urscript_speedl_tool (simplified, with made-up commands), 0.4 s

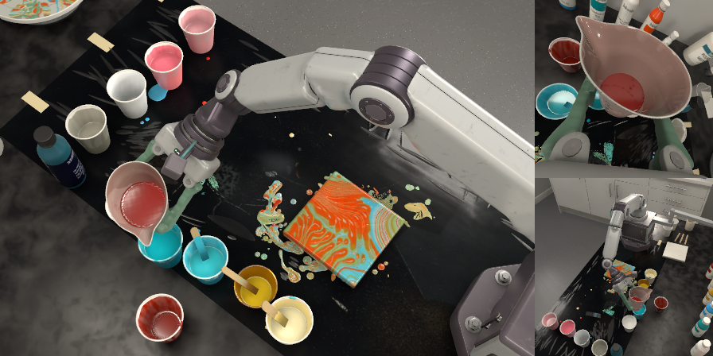R -180 782 337, -64 62 -45, -69 -20 70, 75. Camera 954, 0 90 43, 100 0 0

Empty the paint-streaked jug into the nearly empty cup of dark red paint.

speedl(in_tool([0.064, -0.007, 0.155, 0.33, 0.00, -0.82]), a=5)
rq_move(69)
